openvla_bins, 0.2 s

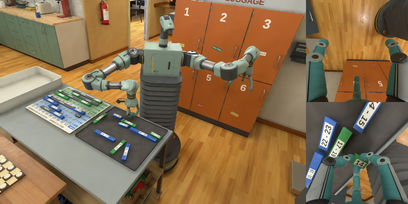R -153 91 1371, -5 82 57, 43 -49 75, 20, tips 0 -16 144, 16 8 145, -17 8 145. L 643 -128 1402, -6 82 56, -100 -4 -4, 142, tips 0 82 147, 71 -41 147, -71 -41 147. Base. Camera 904, 6 -82 -56

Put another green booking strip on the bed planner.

107 117 121 129 108 115 9 128 128 128 128 128 128 128 128 128 128 128 128 128 128 128 255 128 128 128 128 128 128 128 128 128 128 128 128
